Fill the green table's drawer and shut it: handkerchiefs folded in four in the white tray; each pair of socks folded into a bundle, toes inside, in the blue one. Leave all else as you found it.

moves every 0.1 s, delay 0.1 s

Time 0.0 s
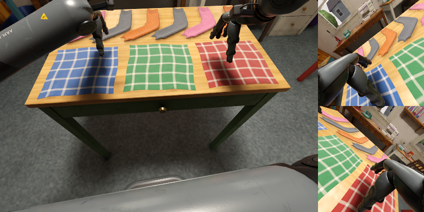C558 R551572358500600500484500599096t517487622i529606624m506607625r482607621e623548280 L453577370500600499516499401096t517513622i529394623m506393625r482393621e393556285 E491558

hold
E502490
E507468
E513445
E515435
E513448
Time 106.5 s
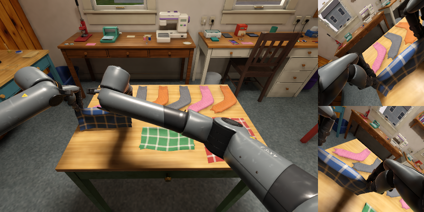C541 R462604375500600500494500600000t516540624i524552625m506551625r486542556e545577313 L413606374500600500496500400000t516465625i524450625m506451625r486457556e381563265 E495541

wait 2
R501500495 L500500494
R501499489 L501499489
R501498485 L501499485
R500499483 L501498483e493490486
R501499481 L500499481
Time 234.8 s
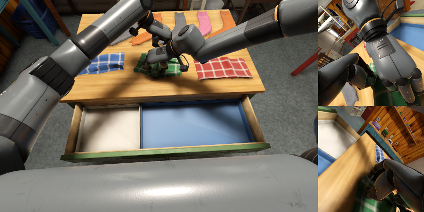C563 R498630365495599516401493511036t517520623i526573625m506573624r487540567e584532318 L505618383500600500400500494000t515463624i523455623m506451624r486457556e433573310 E497563

hold
hold
R500503500
hold
hold
L500500501
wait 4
Rt501499501
hold
hold
hold
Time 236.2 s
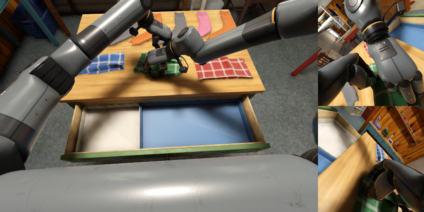C563 R498630365495598517401493511036t516521624i526573625m506573624r487540567e584532318 L505618383500600500400500494000t515463624i523455623m506451624r486457556e433572310 E497563

hold
hold
hold
hold
hold
Rt502499500
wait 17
Rt501501500i500499500m500499500
Rt500505500i500495500m500496500
hold
Rt500505500i500495500m500496500
Rt501505500i500495500m500496500
Rt501505500i500495500m500496500
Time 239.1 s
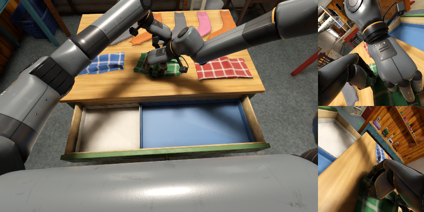C563 R498630365495598517401493511028t516524624i525568625m506568624r487540567e584532318 L505618383500600500400500494000t515463624i523455623m506451624r486457556e433572310 E497563

Rt501505500i500495500m500496500
Rt501505500i500495500m500496500
Rt501505500i500495500m500496500
Rt501506500i500495500m500496500
Rt501506500i500495500m500496500
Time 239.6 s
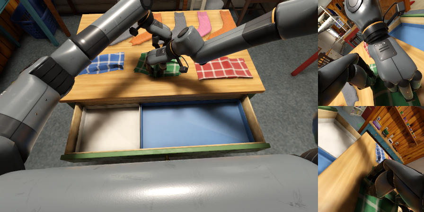C563 R498630365495598517401493511014t516530624i525559625m506561624r487540567e584532318 L505618383500600500400500494000t515463624i523455623m506451624r486457556e433572310 E497563

Rt501506500i500495500m500496500
Rt501506500i499495500m500496500
Rt501506500i499494500m500495500
Rt501506499i499494499m500495500
Rt501507499i499494498m500495500
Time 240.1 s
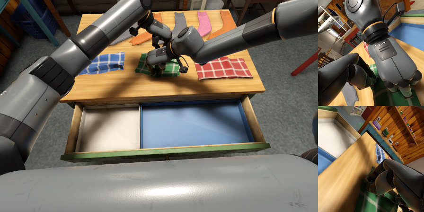C563 R498630365495598517401493511001t516536624i524553625m506555625r487540567e584532318 L505618383500600500400500494000t515463624i523455623m506451624r486457556e433572310 E497563

Rt501504500i500495499m500495500
Rt501503500i500498500m500494500
Rt501503499m500494499
Rt502512497i499493498m500495497r500500499
Rt503520494i499489496m500492495r500500497
Rt504526491i499486495m500489494
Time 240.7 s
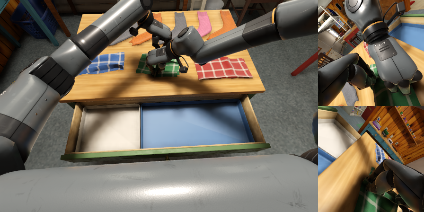C563 R498630365494598517401493510000t516536625i524552626m506552626r487540566e584532318 L505618383500600500400500494000t515463624i523455623m506451624r486457556e433572310 E497563

Rm500489494r500500497
Rr500500497
Rt504526491r500500497
Rr500500497
Rt504526490r500500497
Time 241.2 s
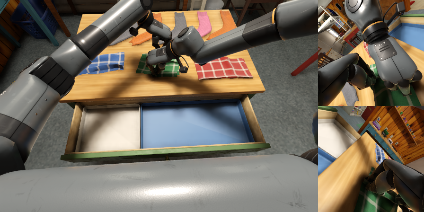C563 R498630365494598517401493510000t516536625i524552625m506552626r487540561e584532318 L505618383500600500400500494000t515463624i523455623m506451624r486457556e433572310 E497563

Rm500488494
Rr500501498
Rr500501498
hold
R501501500499500499500r500501499
R502498500499499499500
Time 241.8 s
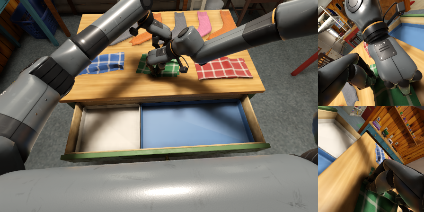C563 R498630365494598516401493510000t516536625i524552625m506552626r487541557e584532318 L505618383500600500400500494000t515463624i523455623m506451624r486457556e433572310 E497563

R502495500499497499500r500501499
R503491499498497498500
R503489499498497498500
R503488499498497498500
R503489499498497498500
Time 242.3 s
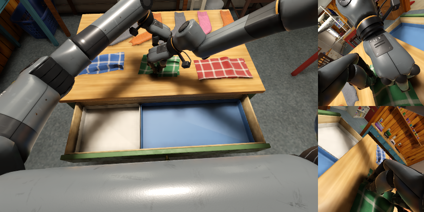C563 R500626364497599513400496506000t516536625i524552625m506551626r486542556e582527318 L505618383500600500400500494000t515463624i523455623m506451624r486457556e433572310 E497563

R503490499498497498500
R502491499499497498500
R502492499499498498500
R501494500499499499500
hold
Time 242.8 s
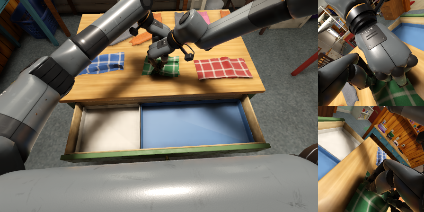C563 R501621364499599511400499502000t516536625i524552625m506551626r486542556e580521317 L505618383500600500400500494000t515463624i523455623m506451624r486457556e433572310 E497563

R500500500
hold
hold
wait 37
Re503504500
Re508510500 Le498497501
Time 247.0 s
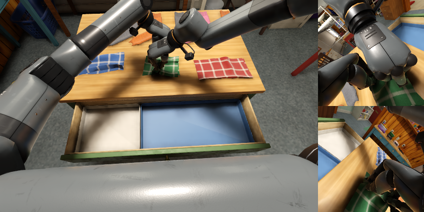C563 R501621364499599511400499501000t516536625i524552625m506551626r486542556e580521317 L505618383500600500400500494000t515463624i523455623m506451624r486457556e434572310 E497563

R501500500e511516500
Re512516499
Re511517499
Re513520498
R501500500e512521498
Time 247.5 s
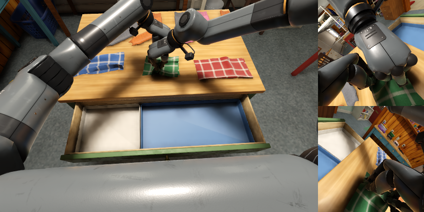C563 R501621364499599511400499501000t516536625i524552625m506551626r486542556e585528317 L505618383500600500400500494000t515463624i523455623m506451624r486457556e433572310 E497563

Re510521498
Re510521497
R501500500e508523497
Re509524497
Re508527495
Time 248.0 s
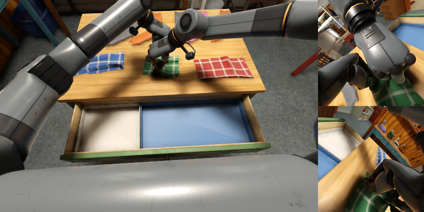C563 R501620364499599511400499501000t516536625i524551625m506551626r486542556e591538315 L505618383500600500400500494000t515463624i523455623m506451624r486457556e433571310 E497563

R501500500e508527494
Re505528495
Re504528494
R500500500e502530493
R501500499499500499500e501530492
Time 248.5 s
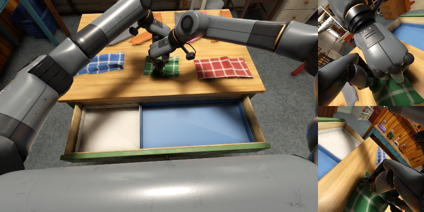C563 R501621364499599511400499501000t516537625i524551625m506551626r486542556e594553312 L505618383500600500400500494000t515463624i523455623m506451624r486457556e433572310 E497563

Re498531492
Re497532491
R502495499e498522493 L498495499501500500500
R503489499499499500500e500507497 L497488498502500500500
R503484497499497500500e502497500 L496484497503500500500
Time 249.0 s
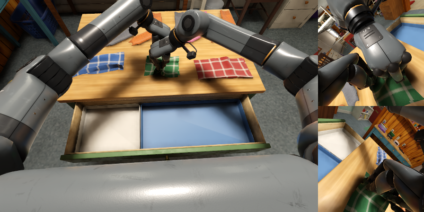C563 R502619364499599510400499501000t516537625i524551625m506551626r486542556e594569308 L505617383500600501400500494000t515463624i523455623m506451624r486457556e432572310 E497563

R503482496499497499500 L496484496503500500500
R502481496499497499500 L495483496503500500500
R502481495498497500500i499487495 L496482496503500500500
R502480493 L497480494
R501478492499498500500 L498477491
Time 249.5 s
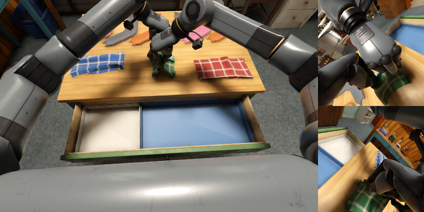C563 R503608361499600507400500495000t516537625i524551625m506551626r486542556e596565308 L503606381500600507400500494000t515463624i523455623m506451624r486457556e425570309 E497563

R500476490 L498476488
R498474489 L498477486
R497476487 L497484485
R496480485 L497490483
R495487483 L494495482
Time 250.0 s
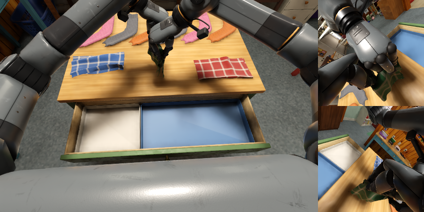C563 R502597356499600507400500494000t516537625i524551625m506551626r486542556e597560309 L501597374500600507400500494000t515463624i523455623m506451624r486457556e421569308 E497563

R494493481 L492498480
R491497479 L489499478
R488498477 L487499476
R485499475 L485499474
R484499473 L483500473
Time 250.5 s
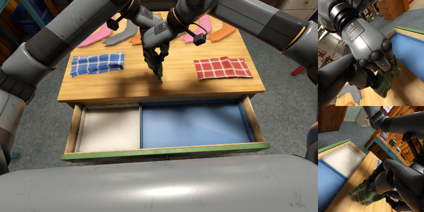C563 R498594344499600507400500494000t516537625i524551625m506551626r486542556e599559308 L496595363500600507400501494000t515463624i523455623m506451624r486457556e412572302 E497563

R481498472 L481500472e475500481
R479498471 L479500471e475499479
R478499471 L478499472500500501500
R477499471 L478500472
R477499472 L478500474
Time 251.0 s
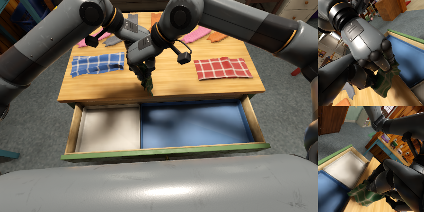C563 R487594329499600507400500494000t516537625i524551625m506551626r486542556e596558310 L485595348500600508400500493000t515463624i523455623m506451624r486457556e398573290 E497563

R477500473 L479501476499501500500
R477500475 L479501477
R477500477 L478502477
R477501476 L477503477
R476504475e471532503 L477504476
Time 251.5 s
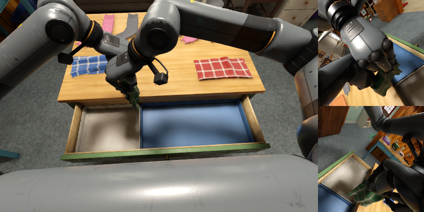C563 R475594315499600507400500494000t516537625i524551625m506551626r486542556e587558315 L473596335500600508400501494000t515463624i523455623m506451624r486457556e387572276 E497563

R476506475e462565492 L477506477
R477507477e457571482 L477507478
R477507479500501499500e457556480 L476508479
R476507480e460540481 L476508481
R475508482e466528484 L476508483
